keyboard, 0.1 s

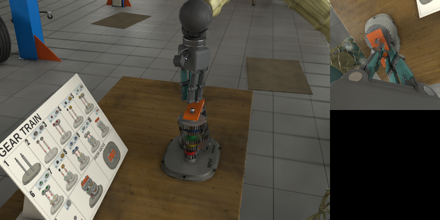R 82 464 943, 0 100 -1, -58 1 82, 15. Base. Camera 688, 0 48 88, 100 -1 0

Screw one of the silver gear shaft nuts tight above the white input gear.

> f2 s10 x8
